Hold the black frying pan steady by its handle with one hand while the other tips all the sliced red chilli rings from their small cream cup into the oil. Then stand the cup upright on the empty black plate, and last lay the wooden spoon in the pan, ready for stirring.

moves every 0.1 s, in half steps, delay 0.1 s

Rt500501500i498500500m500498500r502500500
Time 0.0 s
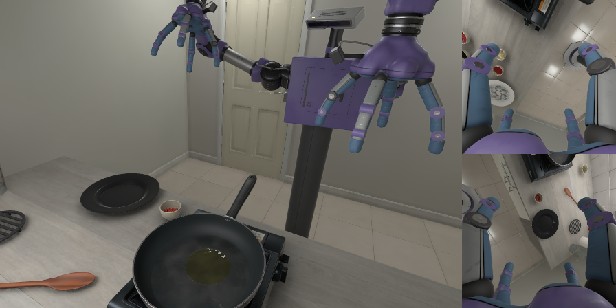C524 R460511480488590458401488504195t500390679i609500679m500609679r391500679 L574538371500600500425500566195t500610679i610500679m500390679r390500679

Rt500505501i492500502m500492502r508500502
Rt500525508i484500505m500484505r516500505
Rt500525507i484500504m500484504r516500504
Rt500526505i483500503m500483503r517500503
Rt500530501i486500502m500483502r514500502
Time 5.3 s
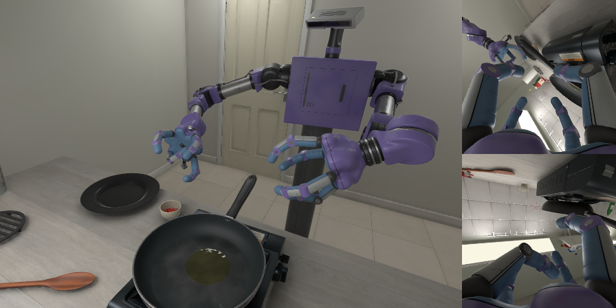C524 R458586416486516402569431479001t500535624i560500679m500555679r440500679 L533574382418549529546587484087t500554679i554500679m500446679r447500679

R497534510510534448500 L483530520473528520500
R496534512512534449500 L484530523472528519500
R498534513512532449500t500500502 L485530524472528519500
R500532514512532449500 L487530522472526519500
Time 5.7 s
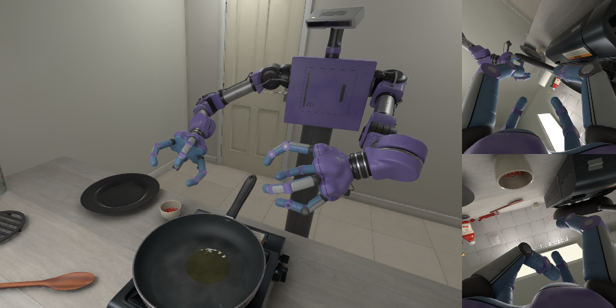C524 R457595419470533411527413459001t500535622i560500679m500555679r440500679 L529581387418543538525586456087t500554679i554500679m500446679r447500679

R500532514512532449500 L488526521474524519500
R501530513511530454500t500500498 L491522520480522515500
R501526513509526463500 L493518517484518513500
R501520508508518471500 L495514511487512508500
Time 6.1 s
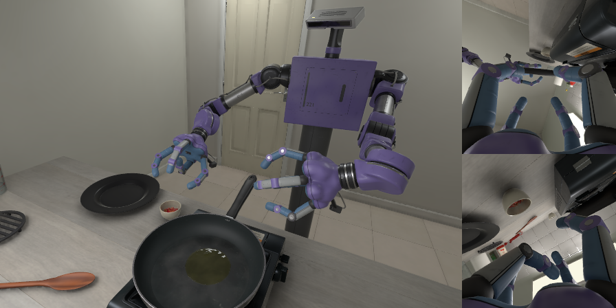C524 R457602422466551421488414450001t500535622i560500679m500555679r440500679 L527586392420540544507580440087t500554679i554500679m500446679r447500679

R501514506506512482500t500500501 L497510508491508506500
R500506503504506491500t500500502
hold
Rt500500501
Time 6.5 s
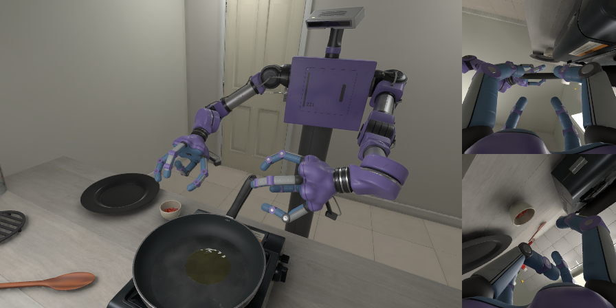C524 R458604423467556424478417449001t500535623i560500679m500555679r440500679 L527587393420540545502577436087t500554679i554500679m500446679r447500679

Rt500500498
R498500499
R497510498
R496526495
R496550492
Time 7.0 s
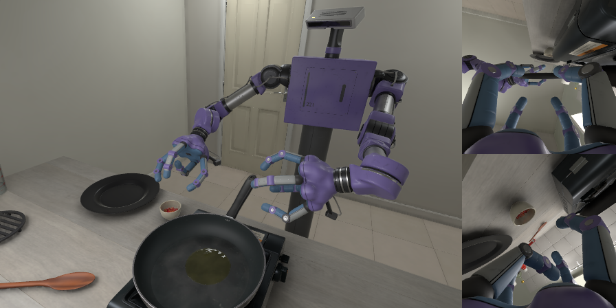C524 R457605423467556424478417449001t500535621i560500679m500555679r440500679 L527587393420540545503577437087t500554679i554500679m500446679r447500679

R494570488t500500501
R492574487t500499500
R492566487
R494552491
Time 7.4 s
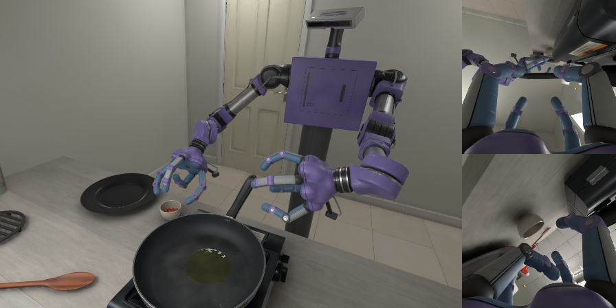C524 R456619420467556424478417448001t500534622i560500679m500555679r440500679 L527587393420540545503577437087t500554679i554500679m500446679r447500679

R497536493
R500520497
hold
Rt500500501
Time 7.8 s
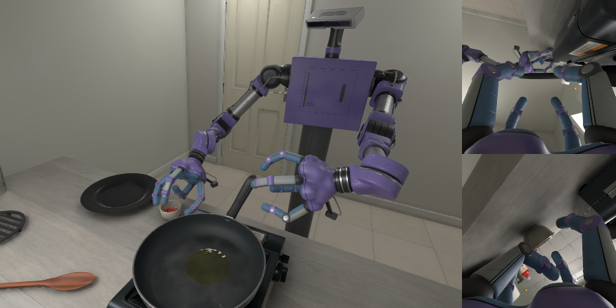C524 R455625419467556424478417449002t500534621i560500679m500555679r440500679 L527587393420540545503577437087t500554679i554500679m500446679r447500679

R500500500
hold
Ri491500501r509500501
Rt500500499i494500502r506500502
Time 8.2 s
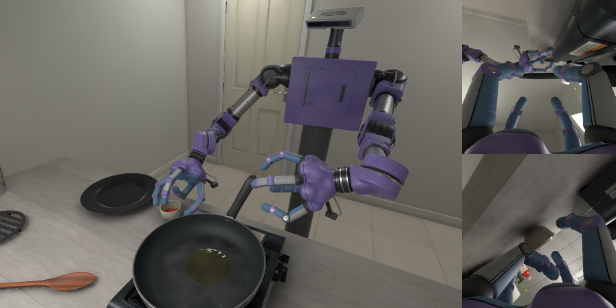C524 R455625419467556424478417449001t500534622i556500679m500555679r444500679 L527587393420540545503577437087t500554679i554500679m500446679r447500679

Ri494500502r506500502
Ri493500502r507500502
Rt500500501
Ri493500502r507500502
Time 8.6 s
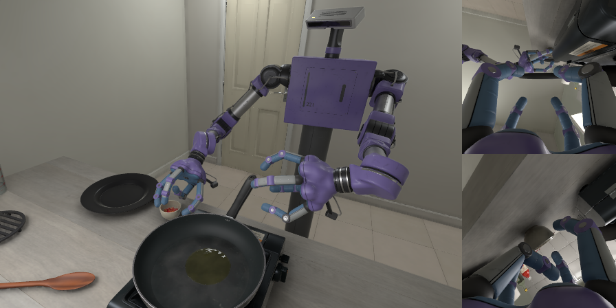C524 R455625419467556424478417449002t500534622i550500682m500555679r450500682 L527587393420540545503577437087t500554679i554500679m500446679r447500679

Ri493500502r507500502
Rt500500499i493500501r507500501
Ri493500501r507500501
Ri493500501r507500501
